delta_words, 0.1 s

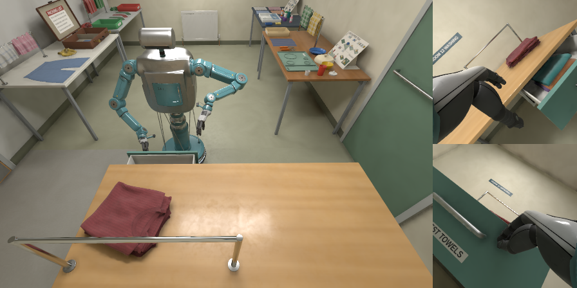R -509 1073 945, 27 56 -78, 18 -83 -53, 0, tips 15 41 124, 21 51 125, 4 47 123. L -107 878 973, -10 93 -37, 24 38 89, 88, tips 15 5 124, 21 -99 126, 4 -98 126. Base. Camera 1793, 0 72 70, 100 1 0

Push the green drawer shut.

R left 3 near 25 tipnear 1 cw 2t501504499i500498499m499504502 L down 1 near 1 tipaway 0 close 1t500500500i500500500m500500500 B500500500
